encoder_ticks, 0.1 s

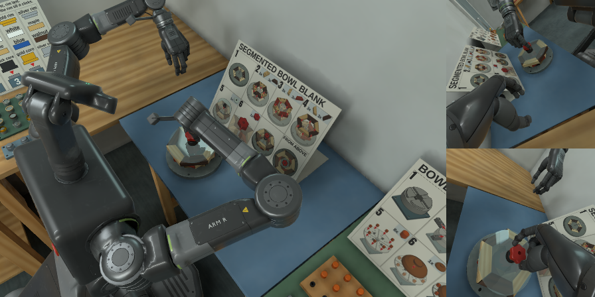R joints 108 20 -86 116 78 -64 44, 384 84 119, 0 0 -100, 53 85 0, 11, tips -3 29 124, 33 65 125, 7 44 69, -10 41 63, -21 40 56. L joints 116 61 -96 76 131 -92 -71, 487 344 164, 0 1 -100, 1 100 1, 48, tips 15 -15 125, 23 -78 126, 6 -79 126, -10 -40 66, -21 -39 60. Torso joints 212. Base. Camera 59 -530 931, 36 50 -79, 80 -59 -1
3278,2276,1069,3369,2931,1319,2552,11,-3,29,124,33,65,125,7,44,69,-10,41,63,-21,40,56,3369,2745,958,2910,3542,1001,1240,48,15,-15,125,23,-78,126,6,-79,126,-10,-40,66,-21,-39,60,212,0,0,2048

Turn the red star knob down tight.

3278,2276,1068,3369,2931,1319,2552,0,9,34,124,25,58,123,7,44,70,-10,41,62,-21,40,56,3369,2745,958,2910,3542,1001,1240,48,15,-16,125,23,-78,126,6,-79,126,-10,-40,66,-21,-39,59,212,0,0,2048
